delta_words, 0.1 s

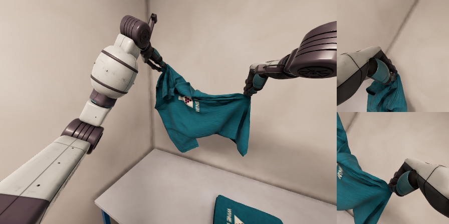R 345 35 487, 12 77 63, 15 -64 75, 0, tips 19 52 152, 30 58 154, 6 66 154. L -30 -91 683, 68 49 54, 62 0 -78, 0, tips 22 -47 154, 31 -66 156, 6 -63 154. Base. Head 17 14. Camera 786, 0 25 97, 100 0 0

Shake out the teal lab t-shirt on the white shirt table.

R left 2 away 1 tipaway 0t508531485i497479489m501490494 L left 1 away 1 tipaway 0t504462483i497528487m501511494 B500500500
